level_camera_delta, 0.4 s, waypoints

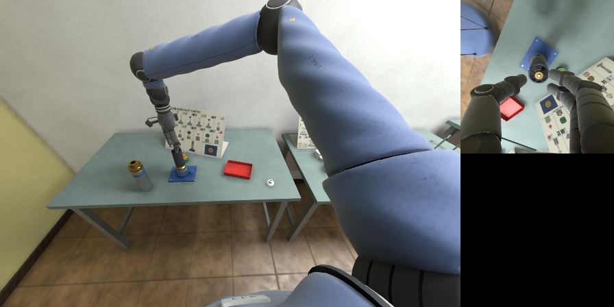R -282 474 612, 1 100 0, -52 1 85, 39, tips 0 -31 177, 15 30 178, -15 30 178. Base. Head -16 41. Camera 707, 0 66 75, 100 0 0

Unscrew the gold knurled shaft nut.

R500512500500500500479t500510499i500488499m500490499 B500500500 E501500
